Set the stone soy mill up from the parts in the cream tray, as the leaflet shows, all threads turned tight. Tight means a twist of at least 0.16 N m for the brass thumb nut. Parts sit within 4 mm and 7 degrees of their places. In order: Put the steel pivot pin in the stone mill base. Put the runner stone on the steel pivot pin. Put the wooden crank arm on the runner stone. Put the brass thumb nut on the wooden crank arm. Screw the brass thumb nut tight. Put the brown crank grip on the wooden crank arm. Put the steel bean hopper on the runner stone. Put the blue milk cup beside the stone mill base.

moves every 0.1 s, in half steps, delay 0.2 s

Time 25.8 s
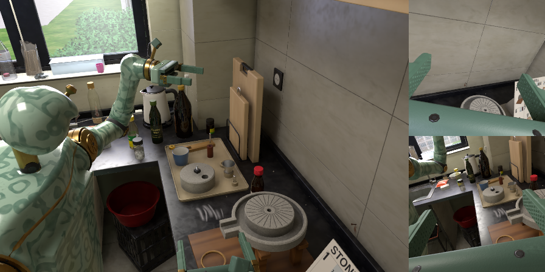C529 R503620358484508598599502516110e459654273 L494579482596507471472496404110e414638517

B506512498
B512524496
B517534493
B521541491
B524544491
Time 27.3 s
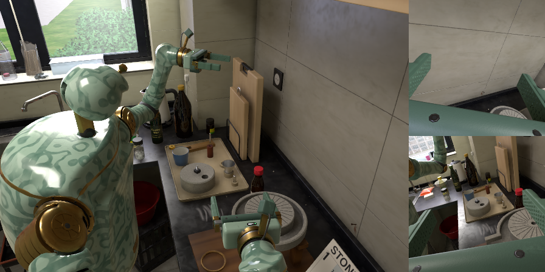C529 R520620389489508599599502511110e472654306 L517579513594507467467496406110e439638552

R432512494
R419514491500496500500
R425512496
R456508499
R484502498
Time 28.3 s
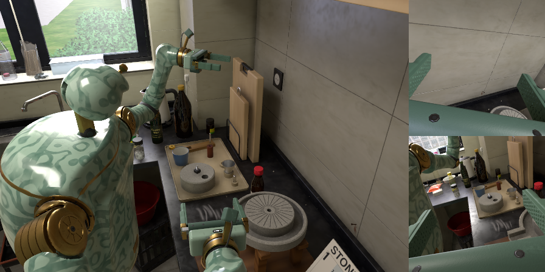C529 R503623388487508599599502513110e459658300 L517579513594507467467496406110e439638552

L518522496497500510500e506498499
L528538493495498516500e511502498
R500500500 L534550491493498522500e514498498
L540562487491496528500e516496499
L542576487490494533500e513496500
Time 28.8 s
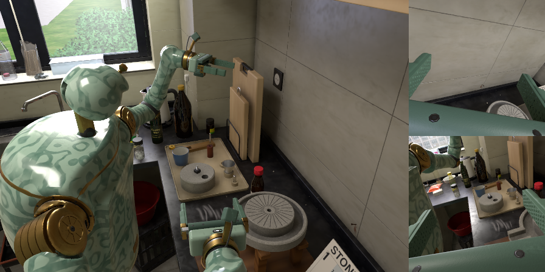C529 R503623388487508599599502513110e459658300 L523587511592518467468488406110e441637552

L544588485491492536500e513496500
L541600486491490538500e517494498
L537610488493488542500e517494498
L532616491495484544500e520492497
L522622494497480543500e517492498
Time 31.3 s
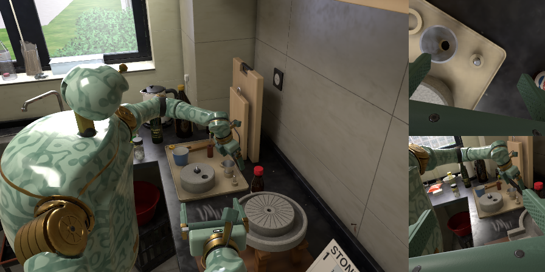C529 R503623388487508599599502513110e459658300 L527685517527595517553500415098e452633550

L506546499501500498460
L503548500501500498467
L501546498
L500540500
L500532500
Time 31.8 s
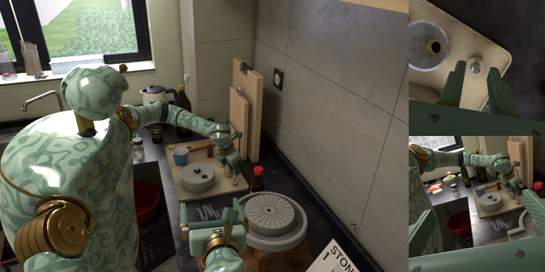C529 R503623388487508599599502513110e459658300 L529699517527595518553500415029e453639548

L498520499
L498510499
hold
hold
L499500502500500500472
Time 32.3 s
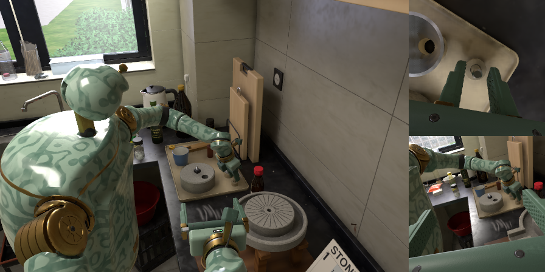C529 R503623388487508599599502513110e459658300 L529704517528594518553500415029e453641547

hold
L500498500
hold
hold
hold
hold
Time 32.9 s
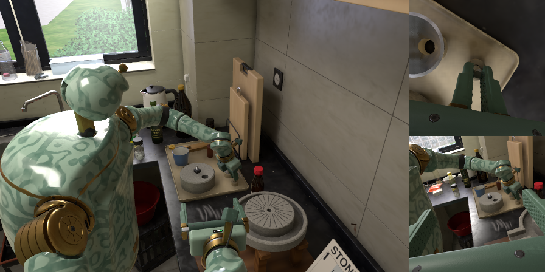C529 R503623388487508599599502513110e459658300 L529704517528595518553500415011e453641547

L498478499
L500454490500502500500
L501436458500514500500
L502424424499526502500
L501418406499532502500
L501420403500534500500
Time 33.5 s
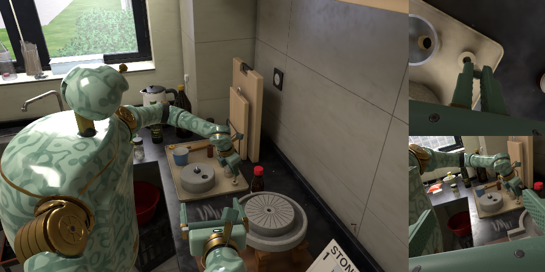C529 R503623388487508599599502513110e459658300 L529691508529594514544500410011e457638547

L499418402500534500500e557478478
L499418402499534502500e563466473
L499420402499534502500e567456468
L502420398499534502500e571454459
L505424398500534500500
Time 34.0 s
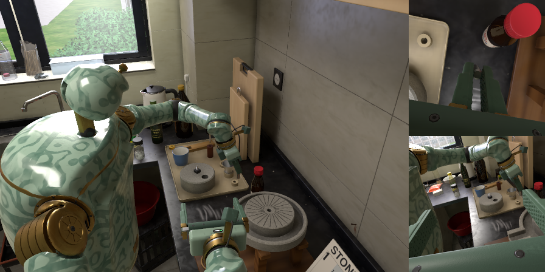C529 R503623388487508599599502513110e459658300 L528669482533594504513500401011e473631540

L509428396500534500500
L515434391500534500500
L522442389497534500500
L536462389498534499500e556464420
L550486395498534499500e548474421
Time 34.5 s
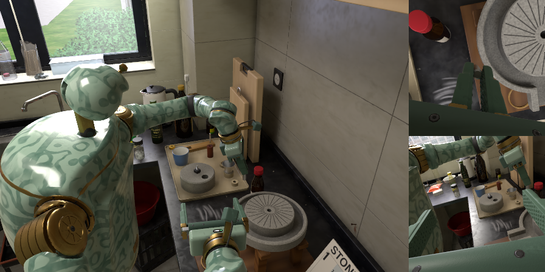C529 R503623388487508599599502513110e459658300 L531650453531595494480500402011e492620522

L565520411498534499500e537506425
L572544432500532497500
L547534465500520497500
L514514491
hold
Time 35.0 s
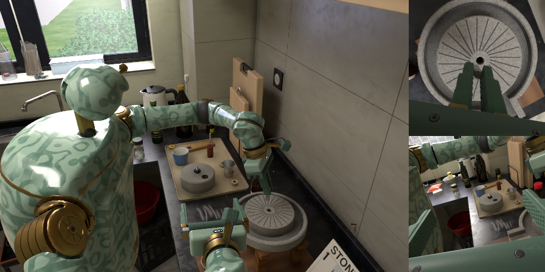C529 R503624388487508599599502513110e459658300 L546654431528595486454500411011e501620503

hold
L498508496
L497516490
L496518492
L496518495
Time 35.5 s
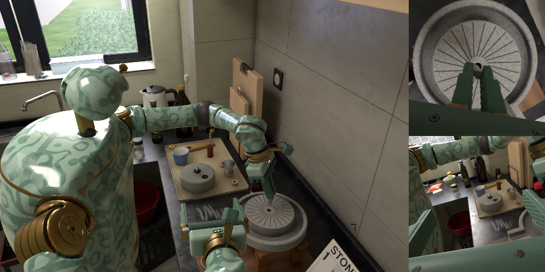C529 R503623388487508599599502513110e459658300 L546656430529595485453500412011e502621503

L498518499
L500518500
L499520502
L499520502
L499520502
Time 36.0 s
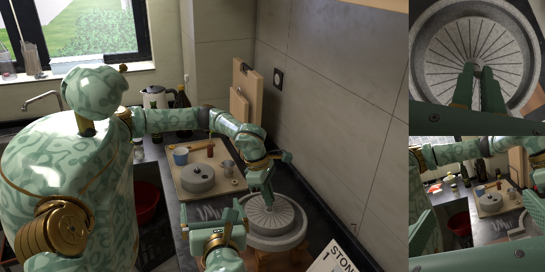C529 R503623388487508599599502513110e459658300 L546662429529595485453500412011e501624503

L499520502
L498516499
L498510499
hold
hold
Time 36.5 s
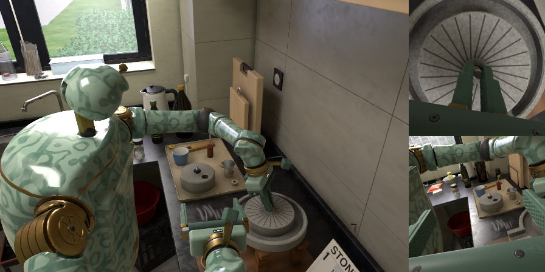C529 R503623388487508599599502513110e459658300 L546666429529594485454500411011e501627503

hold
L499504502500500500519
hold
hold
hold
L498498499
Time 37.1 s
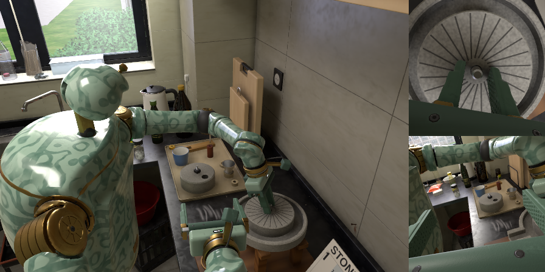C529 R503623388487508599599502513110e459658300 L546667429529594485454500411030e501628503

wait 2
L494468508500504503508
L483440522500510503534
L458448551504522505500
L437474580506534509520
L425498596506540509500
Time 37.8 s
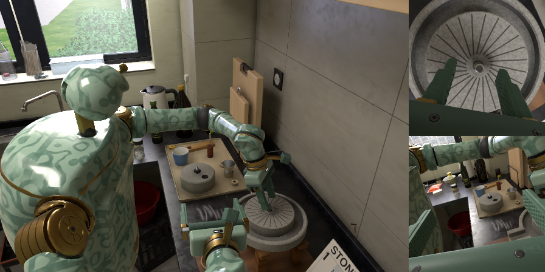C529 R503623388487508599599502513110e459658300 L543659433527595484448500414064e499622509

L423516598507542510517
L423530598507542510500e431510588
L423538598508542509509e423512582
L426542597511540508500
L427546596511540508500
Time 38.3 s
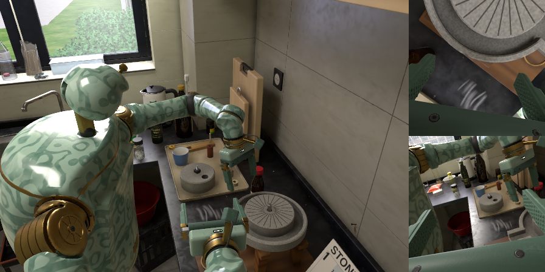C529 R503624388487508599599502513110e459658300 L524662459514597482420500440110e481623535

L426548594510542507500
L427548596511542506500
L427550596511540506500
L429550597512540504500
L430548595513540502500
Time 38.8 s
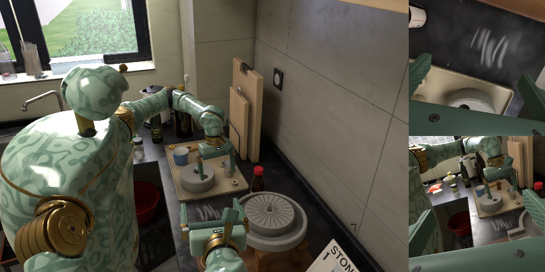C529 R503623388487508599599502513110e459658300 L505675485504599488403501476110e455621551

L430548595512540501500
L429544597512540501500
L434536590512538501500
L458518556507524500500
L487504518
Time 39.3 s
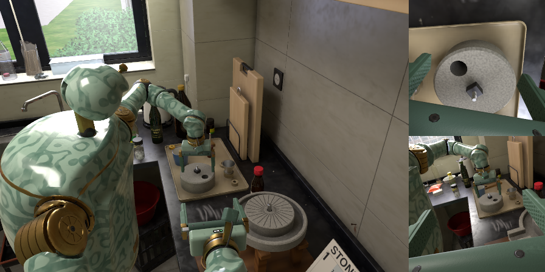C529 R503623388487508599599502513110e459658300 L486688512500600498401501514110e428614556

hold
hold
hold
hold
L496514499500502500500
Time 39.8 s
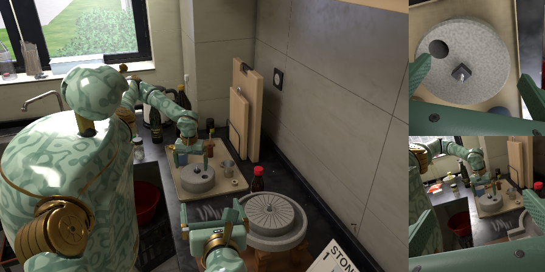C529 R503623388487508599599502513110e459658300 L483689516500600500402500521110e425613556

L492528501500504500500
L492532501500504500500
L494530501500504500500
L497528500
L499526502500502500500
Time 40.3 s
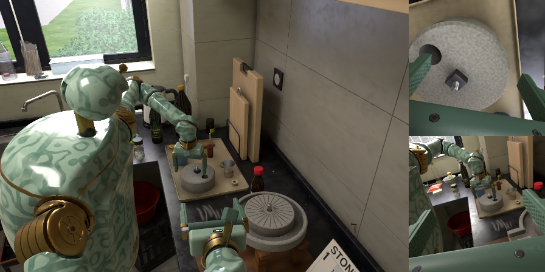C529 R503623388487508599599502513110e459658300 L482696516500600500403500524110e427614556

L501524508500514500500
L501520516500528500500
L501514518500534500500
L501510518500532500500
L502516511501518498500
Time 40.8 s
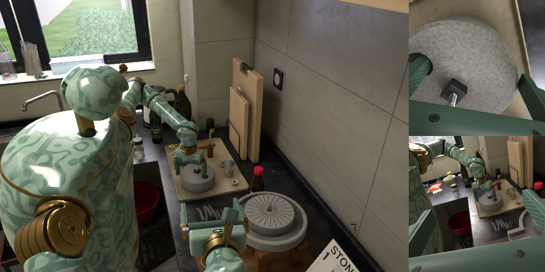C529 R503623388487508599599502513110e459658300 L482702519500600499409500541110e428615556

L499522504
L499518502502500501500
L496512502502500504460
L497506500500500503460
L496504502500498503490
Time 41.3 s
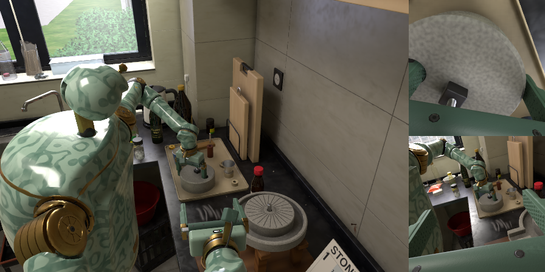C529 R503623388487508599599502513110e459658300 L483706520501600499413501549109e429615556

L496504502500498503490
L496504502502498501490
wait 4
L497492500
L498480499
L501466496502496501500
L507454490501490498500
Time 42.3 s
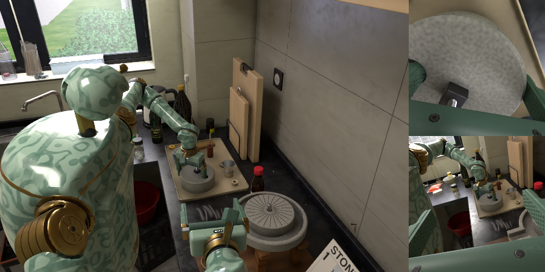C529 R503624389487508599599502513110e459658300 L482705520499600499413500548108e429615556

L520448480500478493500
L526434472500468493500
L527438468499464494500
L527448468501464496500
L527456468501464496500
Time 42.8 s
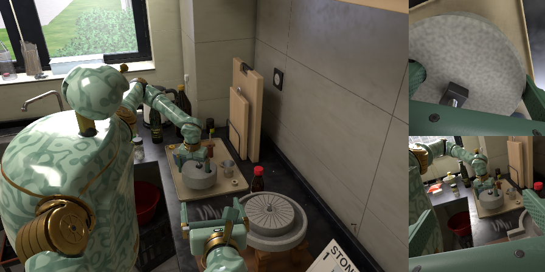C529 R503623389487508599599502513110e459658300 L486695516498600499404498526108e431616556

L527454468502464494500
L524452468502466494500
L524452468502466494500
L526454469501464496500
L523456470501464496500
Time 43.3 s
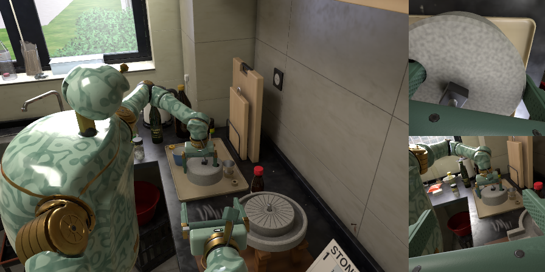C529 R503623389487508599599502513110e459658300 L493686507498600499400498490108e440619555

L523454470502466497500e535498494
L524452468504466495500e540500490
L524454468504464495500e542500487
L521456469502464497500e540502487
L523454470502466497500e541500486
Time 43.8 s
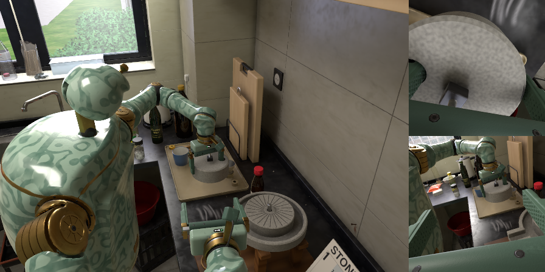C529 R503623389487508599599502513110e459658300 L500678499499600499411498455108e450620553

L523456470502466497500e542498484
L524454468504464498500e546498482
L524454468504466498500e545496481
L524456468504466498500e542494481
L521456469504464498500e544494478
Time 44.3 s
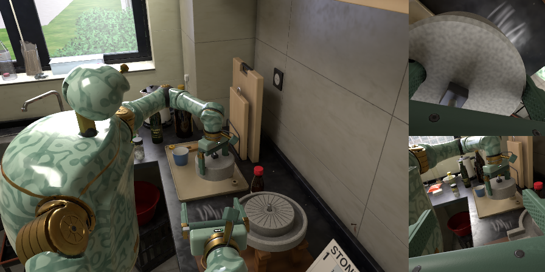C529 R503623389487508599599502513110e459658300 L507670491499600498432498426108e461621548

L521456469504464498500e545492477
L523456467504466498500e544490475
L524456468503466500500e542488474
L521456469503466500500e541488473
L521458469503466500500e540488470
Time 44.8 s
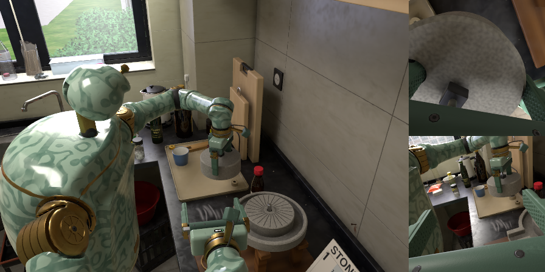C529 R503623388487508599599502513110e459658300 L514663482500600498463498407108e473621542

L523458467503464500500e539486469
L523460467504464501500e540484467
L523460467504466501500e539482465
L524460465504466501500e537482465
L523462467503464500500e535482464
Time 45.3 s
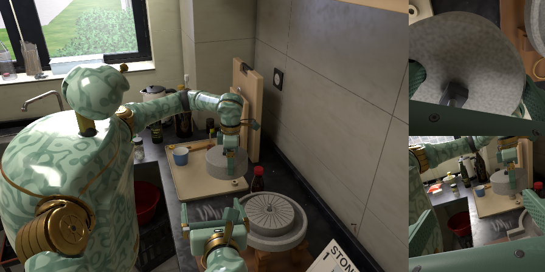C529 R503624388487508599599502513110e459658300 L521656473500600498499498400108e483620533

L521464466503464500500e534482465
L524466465503466502500e532474464
L525470464503466502500e529470462
L525472464503464500500e526476462
L521480466503466502500e524480465
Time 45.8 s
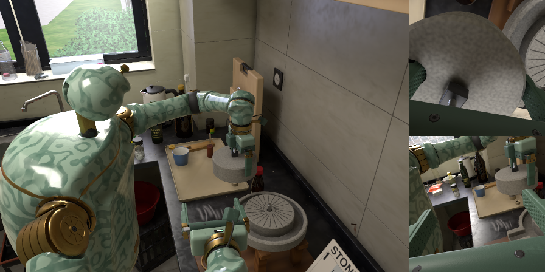C529 R503623388487508599599502513110e459658300 L529651464501600499535498406108e491617523

L521486469502470504500e522480464
L512484481502484501500e512482481
L499482494502496501500e504484491
Le501486498
Le501486498
